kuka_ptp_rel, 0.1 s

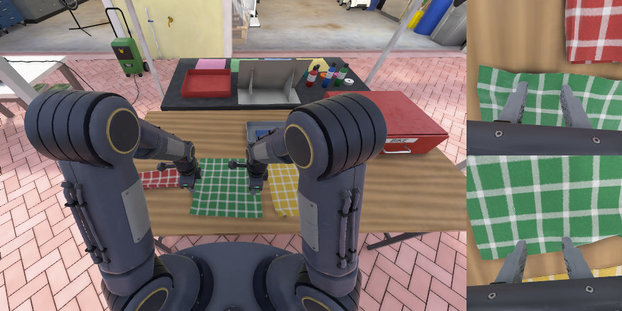R joints -50 42 -36 115 7 36 -75, 387 -82 55, 0 0 -100, 100 -3 0, 43. L joints -37 35 -35 118 -1 35 96, 394 164 56, 0 0 -100, 100 -3 0, 40. Torso joints 465. Base. Head 0 52. Camera 48 0 693, 62 0 -78, 0 -100 0

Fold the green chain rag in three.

R: PTP_REL {A1 -0.45, A2 0.04, A3 -1.11, A4 0.78, A5 1.46, A6 -0.57, A7 -1.54}
L: PTP_REL {A1 -0.44, A2 0.26, A3 0.14, A4 0.35, A5 0.15, A6 -0.42, A7 0.48}
